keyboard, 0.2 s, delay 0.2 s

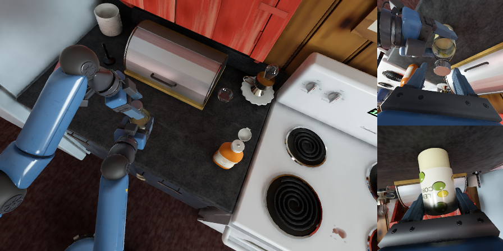R -109 659 319, 16 42 89, -98 0 18, 71. L -104 553 315, 42 90 8, -18 0 98, 62. Camera 756, 10 90 41, 99 -10 0

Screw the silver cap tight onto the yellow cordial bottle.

R> x10 L> a2 r5
